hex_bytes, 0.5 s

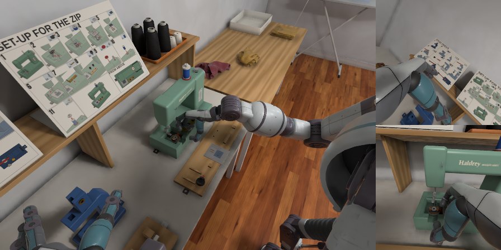R -3 759 670, -41 86 -29, -72 -11 68, 31, tips 24 23 135, 24 94 137, 9 54 92. L -201 395 169, -33 32 89, 95 9 31, 119, tips 21 13 152, 30 -130 154, 6 -130 154. Base. Camera 850, 1 72 69, 100 -1 0

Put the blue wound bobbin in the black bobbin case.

8288C088D800800800E338008A57E18177757F4800800800800800800800800800000800800800800800800800800800800800800
